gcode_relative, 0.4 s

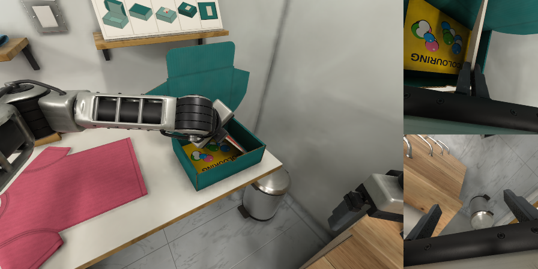R 312 -255 928, 0 0 -100, 0 100 0, 110. L 514 52 952, 72 -14 -68, 49 -59 64, 5. Base. Head 12 40. Camera 123 18 1259, 75 16 -64, 21 -98 0

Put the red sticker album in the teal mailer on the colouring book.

T2 G91 G1 X5.5 Y-7.0 Z-11.9 A-0.3 B-0.4 C0.1 S4.3
